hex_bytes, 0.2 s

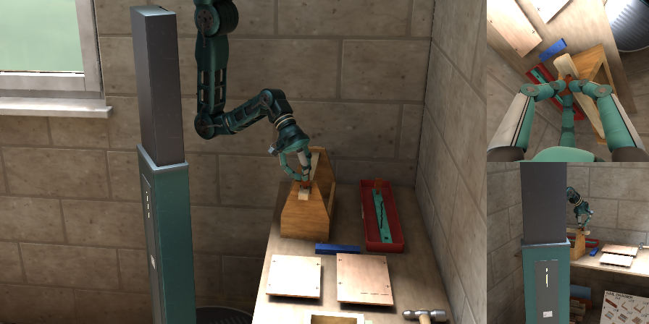R 166 694 1565, 29 96 -4, -31 14 94, 8, tips 0 -13 151, 9 5 150, -12 7 152. Base. Camera 921, -1 38 92, 100 1 0

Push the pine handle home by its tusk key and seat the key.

81780985C7EC7E780AEC0800800800800800800800800800800800800
